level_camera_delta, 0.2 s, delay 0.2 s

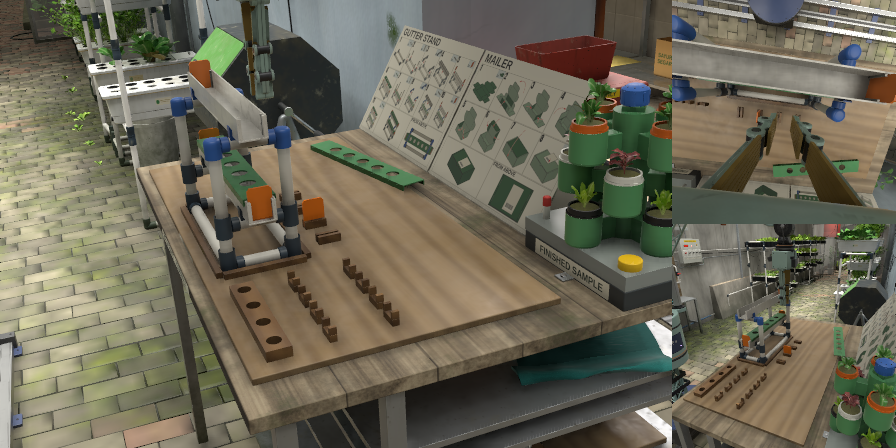R -168 342 1500, -2 100 0, -35 -1 94, 28. Base. Camera 628, -3 39 92, 100 7 0

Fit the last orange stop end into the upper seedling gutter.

R554573456499500498500 B500500500
